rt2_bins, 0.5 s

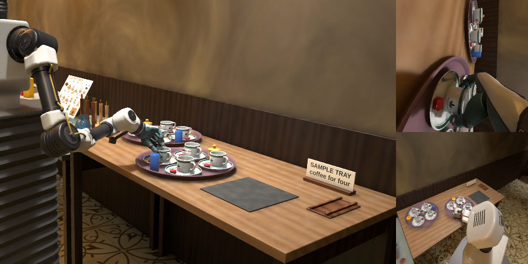R 419 -415 850, 33 -63 -71, 89 46 0, 65, tips 16 6 124, 24 86 125, 6 86 125, -10 43 56, -22 42 51. Base. Camera -984 -1389 1320, 85 49 -22, 51 -86 5

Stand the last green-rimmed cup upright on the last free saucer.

0 128 128 136 128 128 128 46 128 127 128 128 131 128 128 131 128 128 126 134 129 126 134 128 128 128
